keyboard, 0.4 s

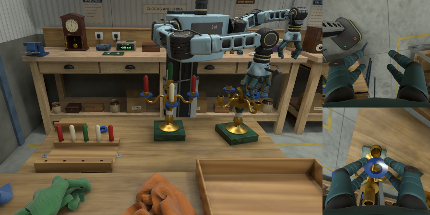R 378 330 861, -2 100 2, -90 -1 -45, 34, tips 19 -25 130, 19 25 131, -19 28 131, -19 -28 131. L 718 263 1291, 0 100 0, 99 0 -14, 52, tips 19 34 131, 19 -34 131, -19 -34 131, -19 34 131. Base. Camera 574, 0 42 91, 100 -1 0

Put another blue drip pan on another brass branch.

R> d4 f2 s9 x15 index 0 1 -1 L> x1
